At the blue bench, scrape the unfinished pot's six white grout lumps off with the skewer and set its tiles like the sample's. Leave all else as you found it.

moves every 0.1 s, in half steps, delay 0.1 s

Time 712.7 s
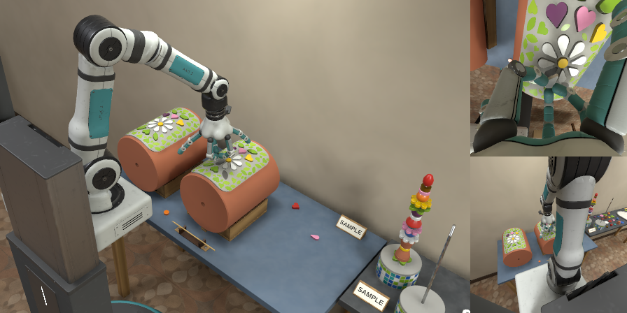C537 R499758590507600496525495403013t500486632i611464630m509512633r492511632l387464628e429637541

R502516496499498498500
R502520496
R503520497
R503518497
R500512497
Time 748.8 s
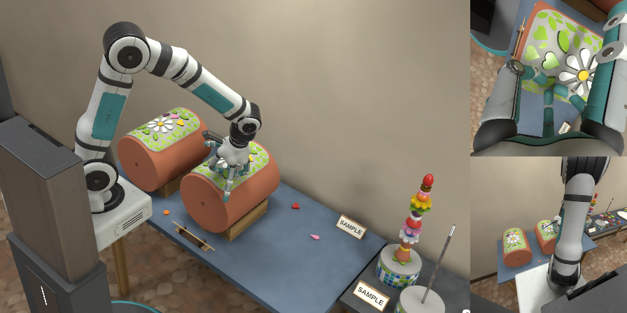C537 R506763578477595520593515534017t500484633i611464631m509513633r490514633l390464632e444641540

R499502496t500506499m497495499r503496499
R497506500t500506499m496495499r503496499
R496510501t500506500m496495500r503496500
R496512501m496495501r503496500
R496512501t500503500m496496501r504496500
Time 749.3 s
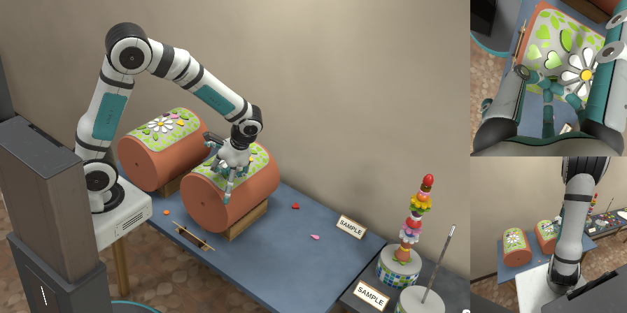C537 R506765577476595521593516534002t500493633i612463630m506506633r493508633l387463629e446641540

R493512501m496497501r505496502
Rt500505496m495496496r504497496l501500501
Rt500513488i497501502m491490490r509492489l504501504
Rt500520480i494502505m486484483r513486482l506502505
Rt500520480i494502506m486484483r513486482
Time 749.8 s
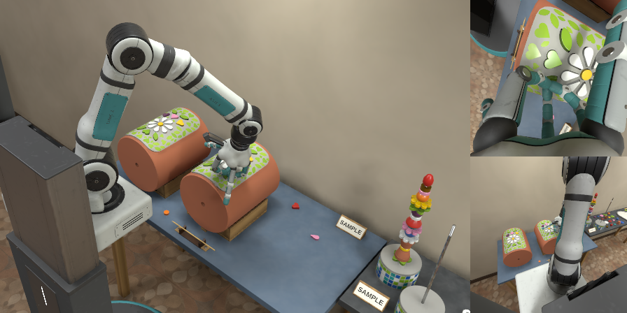C537 R506765577476595521593516534000t500495633i612464630m505504633r493505633l388463630e446641540

R493506498t500508493i498501502m493494495r507495494l502501501
R495500497t500478510i502499498m511518510r490518510l497499497
R496486498497500500500t500459514i504499496m524536514r477536514l494498495
R498466501495498497500t500455513i508497493m525537513r478534512l496499497
R494442515489496491500t500468506m524534508r480529507l497499498
